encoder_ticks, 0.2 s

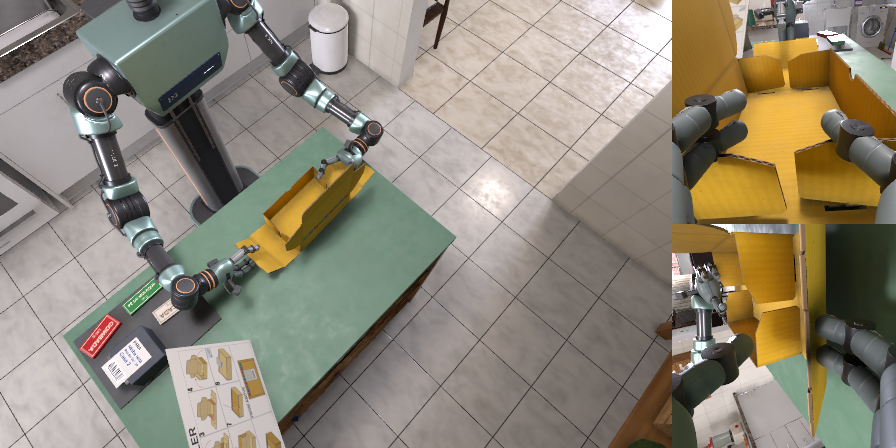R joints 20 26 71 87 -94 92, 528 -225 88, 7 89 -45, -4 -45 -89, 41, tips 0 -29 145, 12 28 146, -12 30 147. L joints 25 13 51 97 -97 -22, 528 120 82, 0 -100 -5, -99 0 -15, 50, tips 0 34 145, 12 -33 147, -12 -33 147. Torso joints 795. Base. Camera 1003 -370 1251, -27 30 -91, 76 65 -1
2280,2339,2858,3038,975,3093,41,0,-29,145,12,28,146,-12,30,147,2334,2190,2629,3151,945,1796,50,0,34,145,12,-33,147,-12,-33,147,795,0,0,2048

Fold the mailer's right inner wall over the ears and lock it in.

2276,2328,2871,3117,982,3109,48,0,-33,145,12,33,146,-12,34,147,2341,2189,2602,3146,943,1794,52,0,35,145,12,-33,147,-12,-35,147,794,0,0,2048
